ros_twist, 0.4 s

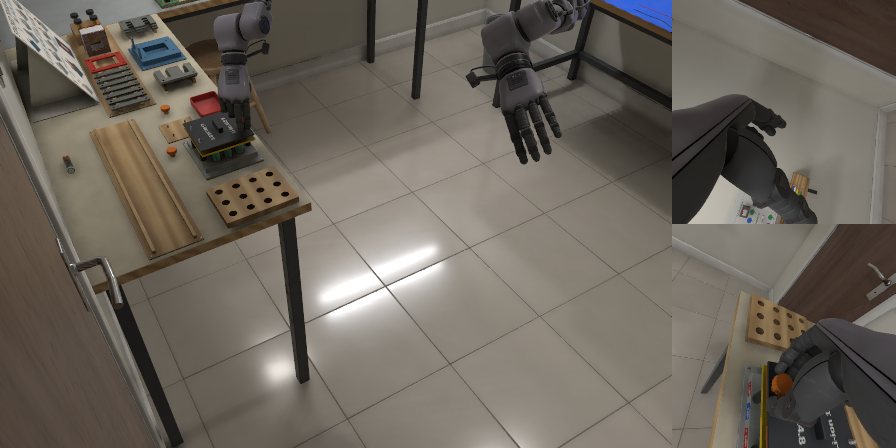R 255 -364 899, 0 -1 -100, 92 39 0, 28, tips 15 25 124, 22 68 125, 5 68 126, -11 40 66, -27 38 59. L 480 332 1119, 34 53 -78, -92 2 -39, 96, tips 15 12 123, 26 -105 124, 5 -106 125, -16 -106 122, -40 -102 103. Base. Camera 1427 305 1778, -68 -25 -69, -32 95 -2

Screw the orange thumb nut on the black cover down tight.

right_twist: {linear: {x: 0.000, y: -0.001, z: -0.001}, angular: {x: 0.00, y: 0.00, z: 1.97}}
right_gripper: {position: 0.028}
right_thumb: {thumb_x: 0.000, thumb_y: 0.000, thumb_z: 0.000}
right_index: {index_x: 0.000, index_y: 0.000, index_z: 0.000}
right_middle: {middle_x: 0.000, middle_y: 0.000, middle_z: 0.000}
right_ring: {ring_x: 0.000, ring_y: 0.000, ring_z: 0.000}
right_little: {little_x: 0.000, little_y: 0.000, little_z: 0.000}
left_twist: {linear: {x: 0.000, y: 0.000, z: 0.000}, angular: {x: 0.00, y: 0.00, z: 0.00}}
left_gripper: {position: 0.096}
left_thumb: {thumb_x: 0.000, thumb_y: 0.000, thumb_z: 0.000}
left_index: {index_x: 0.000, index_y: 0.000, index_z: 0.000}
left_middle: {middle_x: 0.000, middle_y: 0.000, middle_z: 0.000}
left_ring: {ring_x: 0.000, ring_y: 0.000, ring_z: 0.000}
left_little: {little_x: 0.000, little_y: 0.000, little_z: 0.000}
cmd_vel: {linear: {x: 0.000, y: 0.000}, angular: {z: 0.000}}
